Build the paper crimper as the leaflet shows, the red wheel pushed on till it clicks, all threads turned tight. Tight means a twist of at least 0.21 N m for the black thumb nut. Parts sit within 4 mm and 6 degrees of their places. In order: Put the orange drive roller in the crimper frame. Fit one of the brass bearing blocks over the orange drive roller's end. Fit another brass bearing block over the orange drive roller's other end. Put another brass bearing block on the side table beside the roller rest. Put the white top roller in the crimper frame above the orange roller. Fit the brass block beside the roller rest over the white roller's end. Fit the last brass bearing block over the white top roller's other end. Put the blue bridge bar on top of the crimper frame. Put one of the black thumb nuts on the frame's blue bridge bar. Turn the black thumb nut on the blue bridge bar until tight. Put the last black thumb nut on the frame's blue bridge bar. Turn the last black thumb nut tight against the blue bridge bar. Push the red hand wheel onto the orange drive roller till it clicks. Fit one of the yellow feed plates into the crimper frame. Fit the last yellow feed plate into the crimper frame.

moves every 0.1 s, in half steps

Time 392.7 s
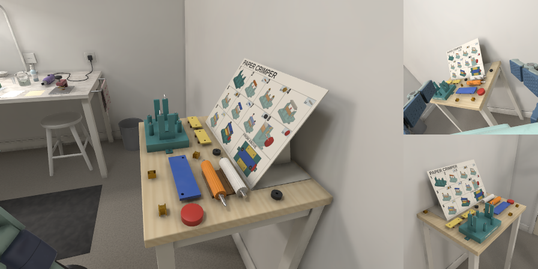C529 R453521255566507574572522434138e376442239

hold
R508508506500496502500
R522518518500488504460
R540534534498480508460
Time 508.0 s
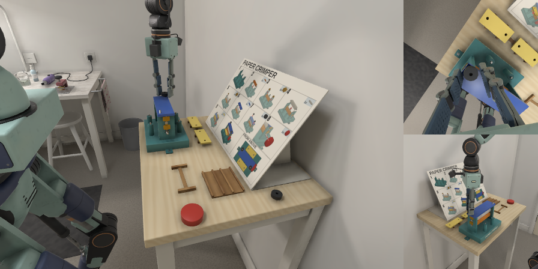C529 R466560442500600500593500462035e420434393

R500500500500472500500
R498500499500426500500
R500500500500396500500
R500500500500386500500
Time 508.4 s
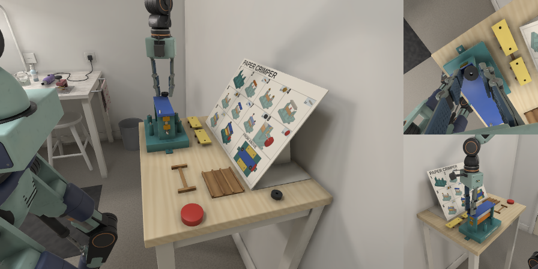C529 R466560442500600500600500510035e423433391

R500500500500386500500
R500500500500384500500
R500500500500384500500
R498500499500384500500e530500477
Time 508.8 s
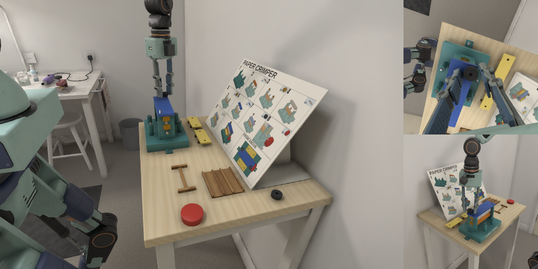C529 R466560442500600500557500582035e428433387

R499500498500384500500
R501500498500386500500
R500500500500384500500
R500500500500386500500
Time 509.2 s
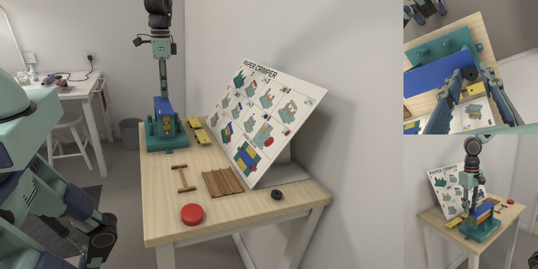C529 R466560441500600500473500596035e434434383

R501500498500384500500
R501500498498386499500
R500500500498386499500
R501500502499384502500
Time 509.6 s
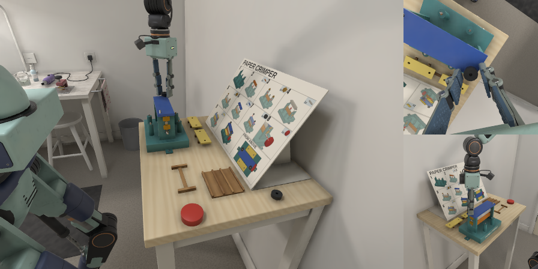C529 R466560441500600499408501540035e439435379

R502500501499384502500
R501502498500386500500e535514475
R500500500500386500500
R502500501500384500500
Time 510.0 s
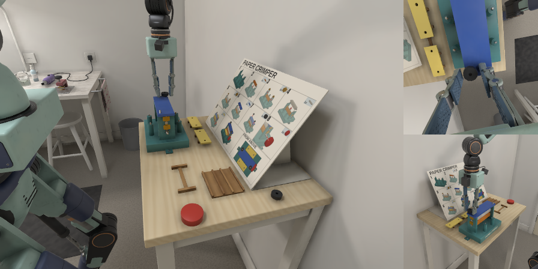C529 R466560441500600499411500455035e447438374

R499500502500384500500
R498500499500386500500
R500500500500412500486
R500502500499460502500
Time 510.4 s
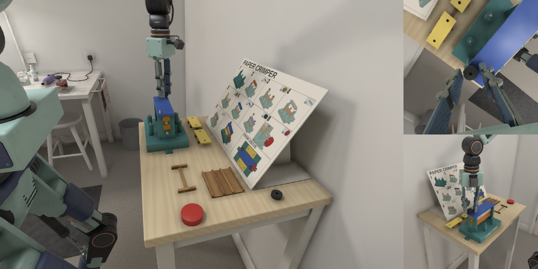C529 R466560441500600500471500404034e453442370

hold
R500500500500500500500
hold
R500500500500500500495
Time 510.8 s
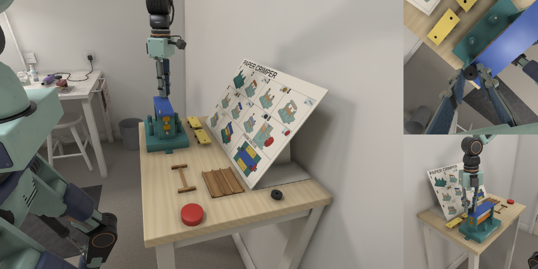C529 R466560442500600499475499403026e453442369

R500500500500526500500
R500500500500574500500
R498500499500604500500
R498500499500614500500
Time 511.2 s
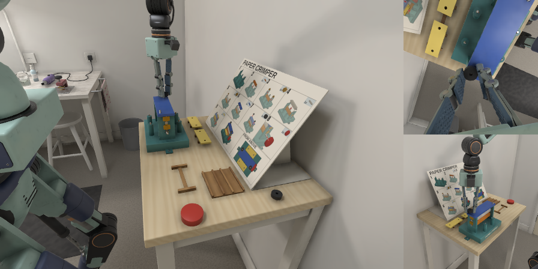C529 R466560441500600500434500425025e449440372

R498500499500616500500
R498500499500616500500e472486519
R498500499498614499500
R498500499498614499500
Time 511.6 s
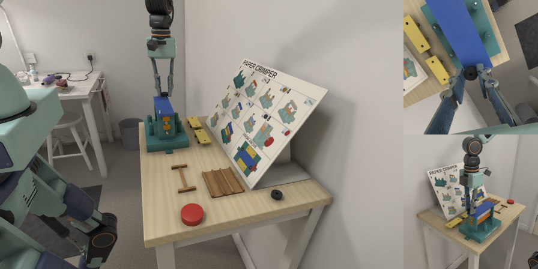C529 R466560441500600500400500504025e443436377

R498500499500614500500
R498500499500614500500
R498500499500616500500
R498500501500616500500
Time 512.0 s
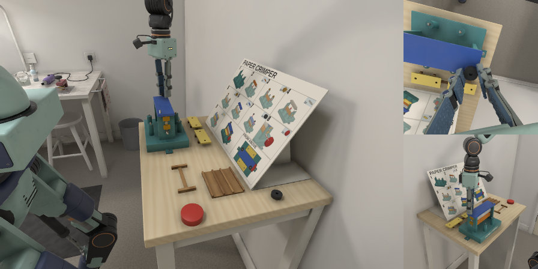C529 R466560441500600500439500579025e436434381

R498500501500616500500
R498500501500616500500
R498500501500616500500
R498500501500616500500
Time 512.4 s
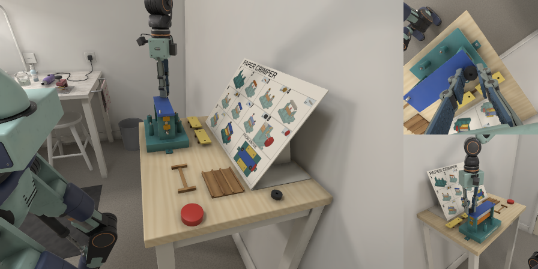C529 R466560441500600500523500597025e430433386

R498500501500614500500e481500515
R499500502500612500500
R499500502500614500500
R499500502500616500500
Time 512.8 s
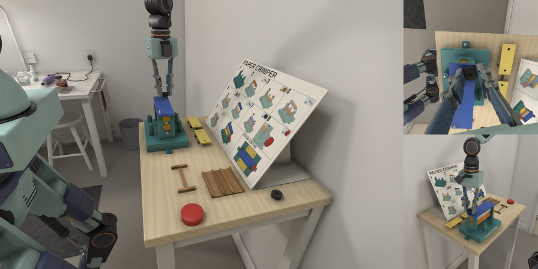C529 R466560442500600500589500545025e425433389

R499500502500616500500
R499500502500614500500
R499500502500590500500
R499500502500544500500
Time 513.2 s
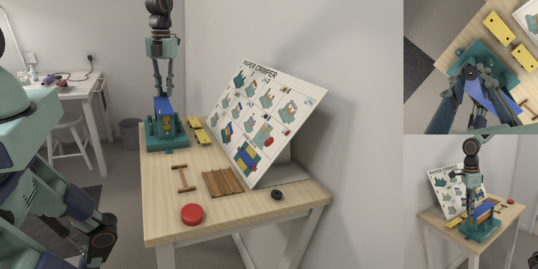C529 R466560442500600500595500467025e420434393

hold
hold
R499500502500498500511
hold
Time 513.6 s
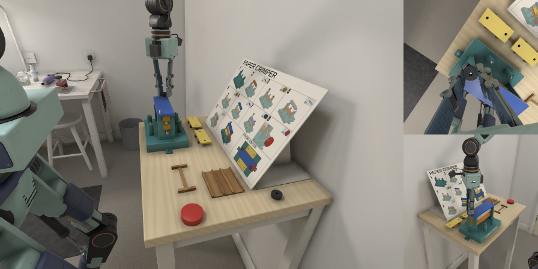C529 R466560442500600500593500462028e420434394

hold
hold
R501500498500492500500
R501500498500450500500
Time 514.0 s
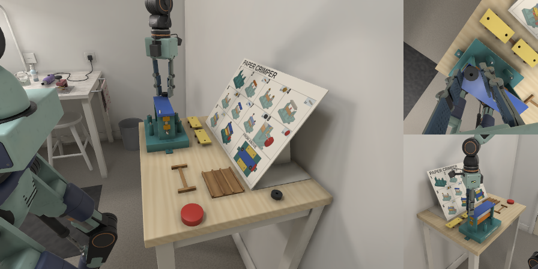C529 R466560442500600500594500465036e420434394

R500500500500408500500
R500500500500390500500
R498500499500386500500
R498500499500386500500
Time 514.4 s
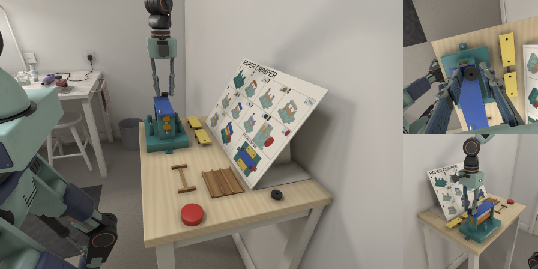C529 R466560442500600500591500541036e424433390

R501500498500386500500
R501500498500384500500
R500500500499384502500e531502478
R500500500499386502500
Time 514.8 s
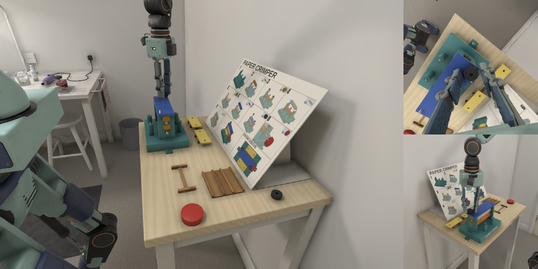C529 R466560442500600500526500596036e430433386

R501500498500386500500
R498500499500386500500
R500500500500384500500
R502500501500384500500
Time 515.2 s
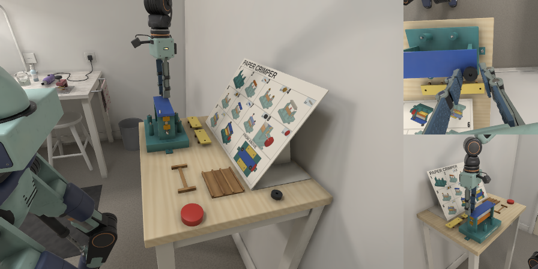C529 R466560441500600500442500582036e436434381

R501500498500386500500
R500502500499386502500
R500502500499384502500e536514477
R502500501500386500500
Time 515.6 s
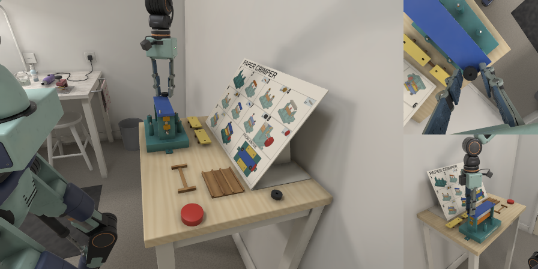C529 R466560441499600499400500509036e442436377

R500500500500382500500
R500500500500382500500
R500500500500384500500
R500500500500386500500
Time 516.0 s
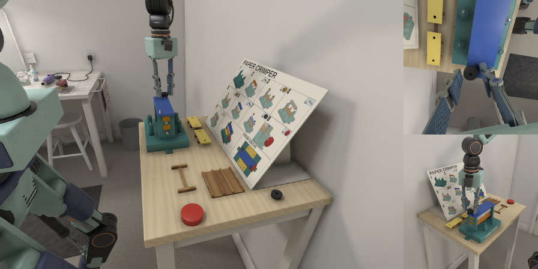C529 R466560442500600499431500428036e449439372

R500500500500394500485e536522477
R502500501500432500500
R502500501500478500500
hold
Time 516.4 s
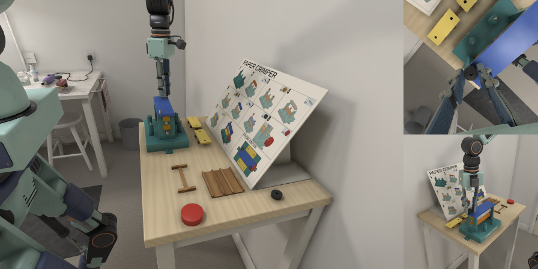C529 R467560442500600499476499403026e454443369

hold
hold
R498500499500508500495
R498500499500548500500
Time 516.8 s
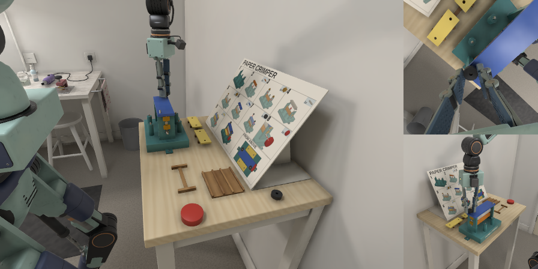C529 R466560441500600500469500405026e454442369

R498500499500592500500
R500500500500614500500
R500500500500616500500
R498500499500614500500
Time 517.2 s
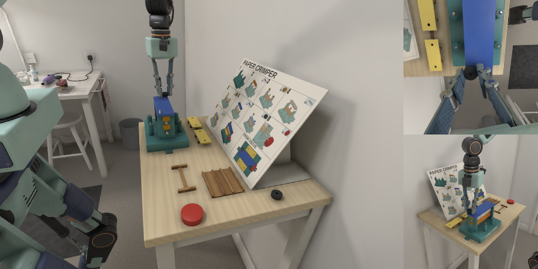C529 R466560442500600500408500460025e447438374

R498500499500614500500
R498500499500618500500
R498500499500616500500
R498500499500616500500
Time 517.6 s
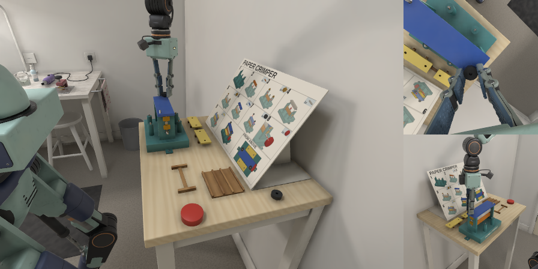C529 R466560442500600500411500546025e440435379

R498500499500616500500
R496500499500614500500
R496500499500614500500
R496500501500616500500e479498515
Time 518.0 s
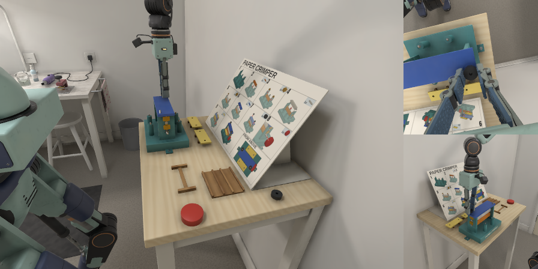C529 R466560441500600500478500598025e433434383

R496500501499614502500
R498500501499616502500
R498500501500614500500
R498500501500614500500
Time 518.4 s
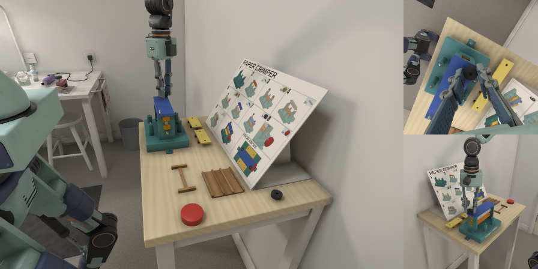C529 R466560441500600500561500579025e429433387

R497500503500616500500
R497500503500616500500
R497500503500612500500
R499500504500612500500
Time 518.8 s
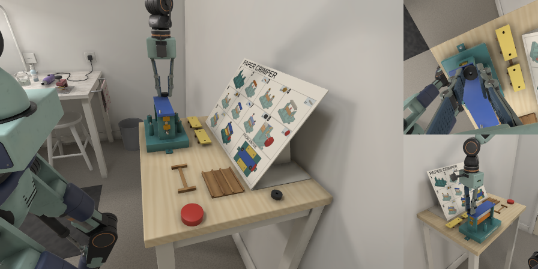C529 R466560441500600500600500503025e423433391

R499500502500608500500
R499500502500568500500
R499500504500522500500
hold
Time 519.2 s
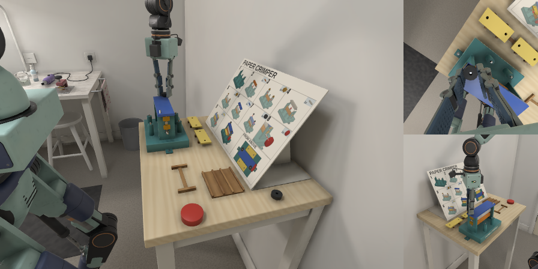C529 R466560441500600500592500462025e420434394

hold
R499500502500498500511
hold
hold
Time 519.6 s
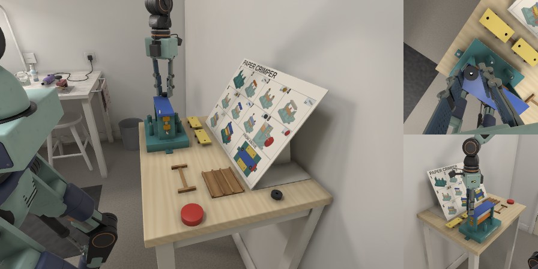C529 R466560442500600500593500462037e420434394

hold
R500500500500490500500
R500500500500450500500
R500500500500408500500
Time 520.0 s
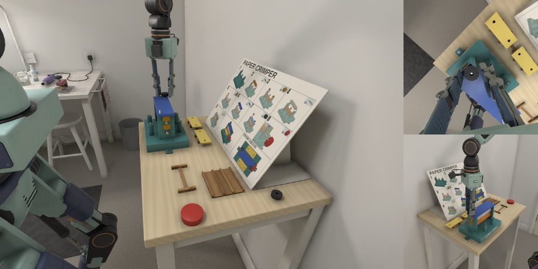C529 R466560442500600500599500488036e421434393

R500500500500388500500
R500500500500386500500
R498500499500386500500
R499500498500384500500
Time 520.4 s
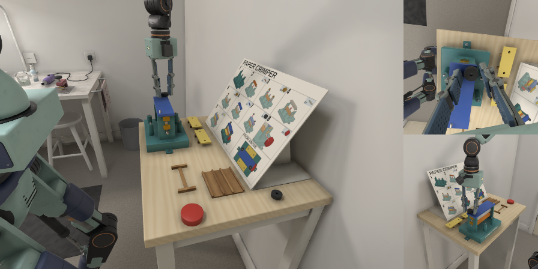C529 R466560442500600500573500568036e426433389

R501500498500386500500
R500500500500384500500e531502478
R500500500500386500500
R501500498500386500500
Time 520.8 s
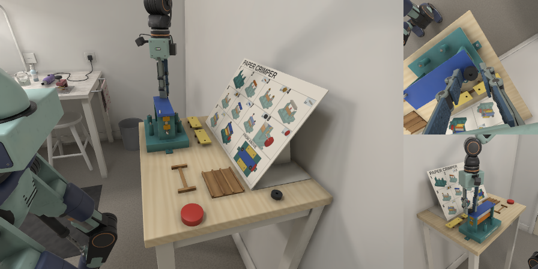C529 R466560441500600500493500600036e432433384

R500502500499384502500
R500502500499386502500
R500500500500386500500
R501500498500386500500
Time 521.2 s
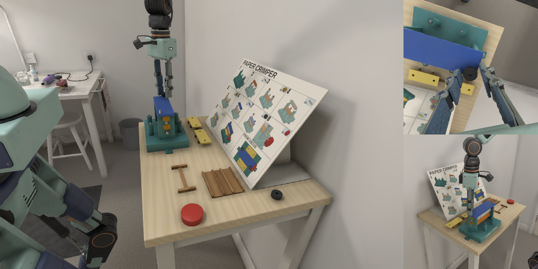C529 R466560441500600500419500558036e437435380

R501500498500386500500
R502500501500386500500
R500500500500386500500
R500500500500386500500e536516477
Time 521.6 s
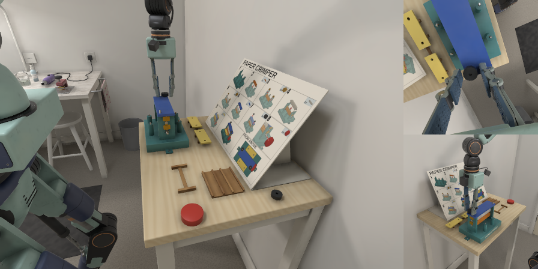C529 R466560441500600500403500474036e444437376

R500500500500384500500
R500500500500386500500
R499500502500386500500
R500502500500396500485
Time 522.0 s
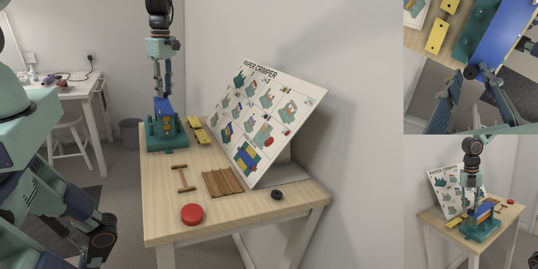C529 R466560442500600500457500410036e451441371

R502502501500436500500
R500500500500478500500
R498500501500496500500
R500500500
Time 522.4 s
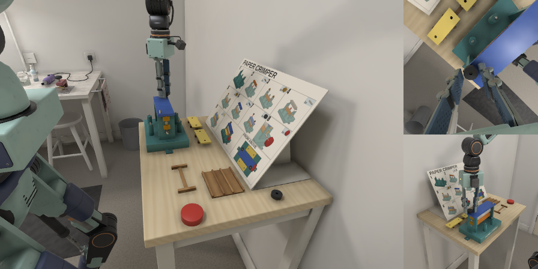C529 R466560442500600500476500403029e453442369

hold
hold
hold
R500500500500508500494
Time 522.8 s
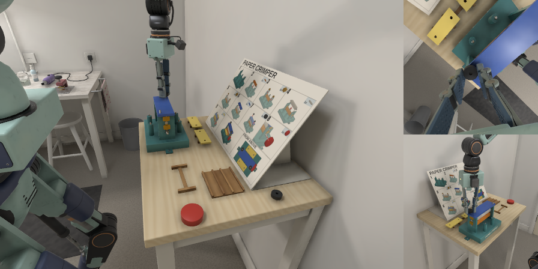C529 R466560442500600500475500403026e453442369

R500500500500550500500
R500500500500592500500
R500500500500612500500
R501500498500616500500
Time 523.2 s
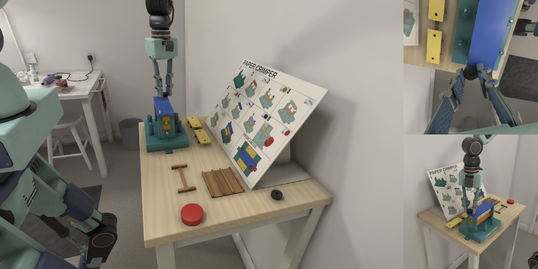C529 R466560442500600500419500442026e449439373

R499500498498616499500
R498500499498614499500e473488519
R498500499500616500500
R498500499500614500500
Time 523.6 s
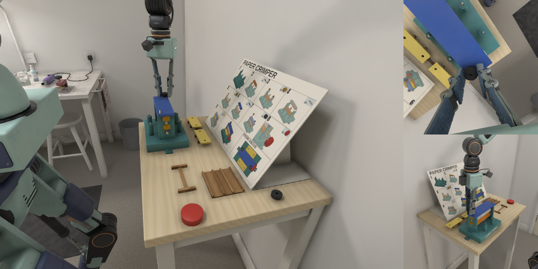C529 R466560441500600500403500525025e442436377

R498500499500616500500
R498500499500614500500
R498500501500618500500
R498500501500614500500
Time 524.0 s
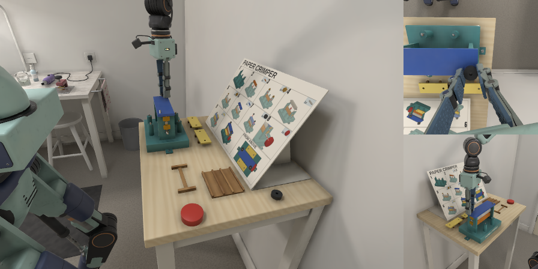C529 R466561441500600500458500591025e436434382

R498500501500616500500
R498500501500614500500
R498500501500614500500
R498500501500614500500
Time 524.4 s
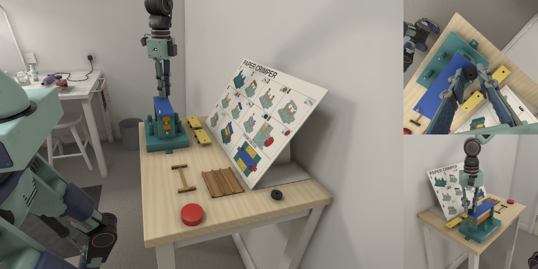C529 R466561441500600500543500590025e430433386

R498498501500614500500
R498498501500616500500
R498498501500616500500e479500515
R498498501500616500500
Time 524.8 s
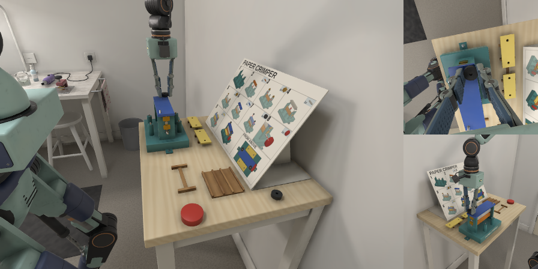C529 R466561441500600500597501524025e424433390

R498498501500616500500
R498498501500606500500
R499498502500566500500
hold
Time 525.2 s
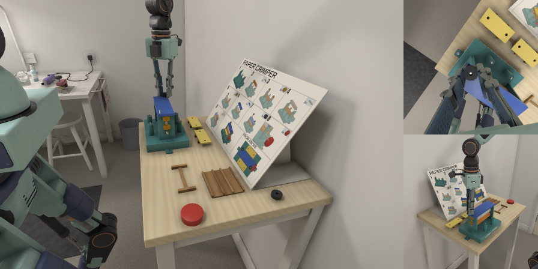C529 R466561441499600500593500463025e420434394

R498498501500502500500
hold
R498498501500500500511
hold
hold
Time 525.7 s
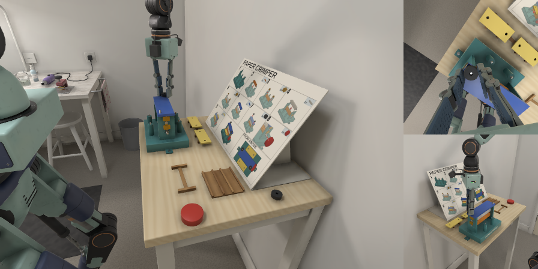C529 R466560442499600500593500462032e420434394

R500500500
R502502501500490500500
R500502500500450500500
R500500500500408500500
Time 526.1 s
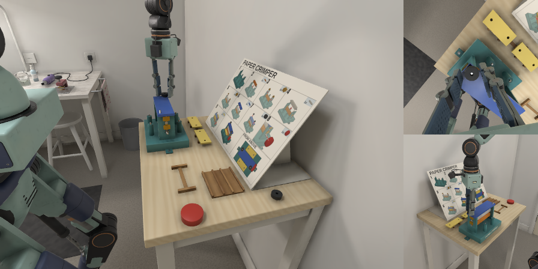C529 R466561442499600500598500478036e421434393

R501498498500390500500
R501500498500386500500
R498500499500384500500
R500500500500384500500
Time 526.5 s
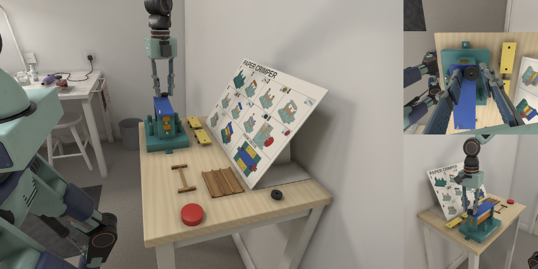C529 R466560442500600500580500560036e426433389

R500500500500386500500
R500502500499386502500
R500502500499384502500e532504476
R501500498500384500500
